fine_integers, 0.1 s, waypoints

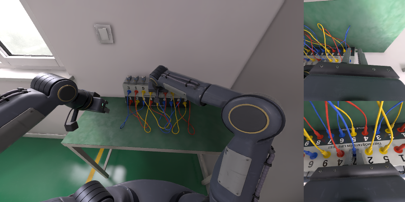R 580 0 945, 57 0 -82, -1 100 0, 11. L 361 247 994, 50 -7 -87, 13 99 0, 22. Base. Camera 53 6 1334, 75 5 -66, 6 -100 0
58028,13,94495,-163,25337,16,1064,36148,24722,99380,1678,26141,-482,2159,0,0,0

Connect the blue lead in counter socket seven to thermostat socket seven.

58049,-33,94423,-137,25418,112,0,36285,24729,99322,1676,26186,-478,2159,48,0,4
